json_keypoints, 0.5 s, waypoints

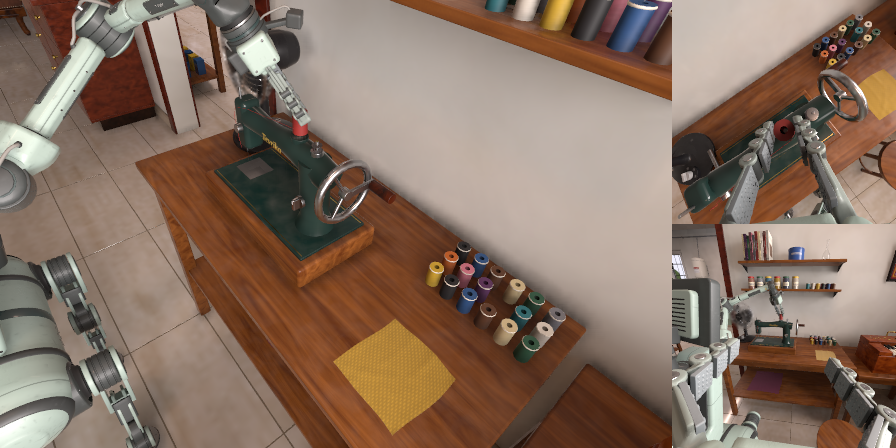R 422 -105 428, -12 99 -7, 97 10 -20, 116. L 299 697 324, 21 46 -87, 91 -41 0, 28. Camera 848 309 682, -53 48 -70, 64 77 5
{"right": {"points": [436.7, -224.3, 436.1, 356.1, -112.5, 441.7, 488.5, -98.5, 413.9]}, "left": {"points": [273.8, 642.1, 428.1, 320.8, 687.0, 324.3, 276.5, 706.7, 324.1]}}

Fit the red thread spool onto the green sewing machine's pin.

{"left": {"points": [273.9, 642.3, 415.4, 307.9, 692.9, 311.6, 289.6, 701.0, 311.5]}}
